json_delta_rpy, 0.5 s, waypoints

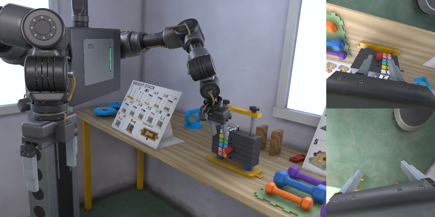R 353 -551 1014, 0 0 -100, 0 100 0, 110. L 601 100 930, 19 33 -93, -87 49 -1, 46. Base. Camera 755 -1021 1308, -32 91 -25, 94 34 3

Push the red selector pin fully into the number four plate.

{"right": {"position": {"x": 0.2, "y": 0.2, "z": 0.7}}, "left": {"position": {"x": -17.1, "y": -31.5, "z": 48.9}, "rotation": {"roll": 0.1, "pitch": 0.2, "yaw": 0.0}}, "base": {"forward": 0.1, "left": 0.0, "turn_left": 0.0}}
